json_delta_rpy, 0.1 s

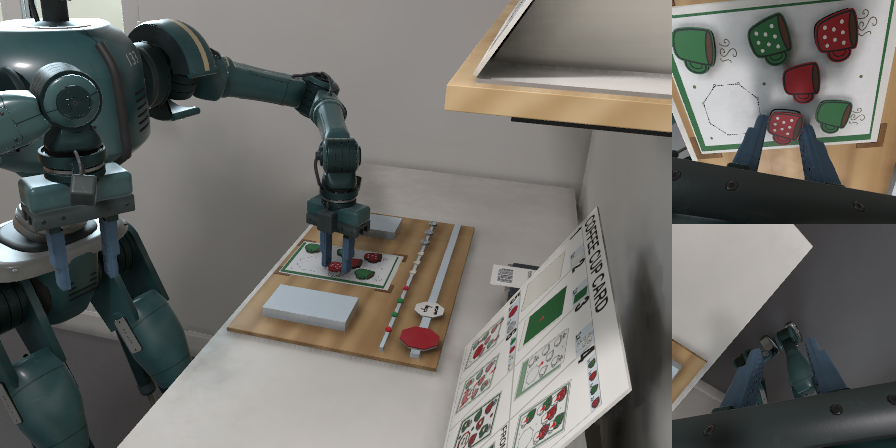R 350 -240 220, -1 0 -100, -34 -94 1, 45. L 386 272 31, 0 0 -100, 100 -5 0, 34. Base. Camera 952 -687 588, -47 79 -39, 85 52 3

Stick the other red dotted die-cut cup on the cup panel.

{"left": {"position": {"x": -0.2, "y": -0.1, "z": -2.0}, "grip": 0.27}}
